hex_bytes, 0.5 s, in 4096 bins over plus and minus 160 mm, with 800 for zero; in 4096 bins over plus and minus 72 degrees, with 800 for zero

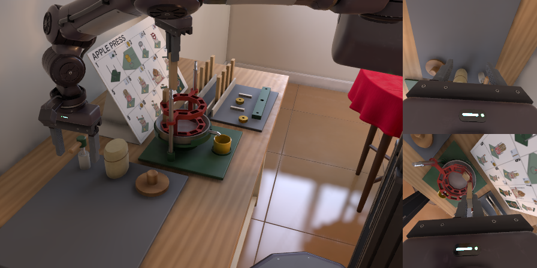R -59 395 992, 0 100 0, -60 0 80, 11. L -250 510 683, 0 100 0, -97 0 24, 74. Base. Camera 663, 3 55 84, 100 -5 0

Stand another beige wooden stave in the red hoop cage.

7FC7FA88A806806804EC780080080080080080054B800800800
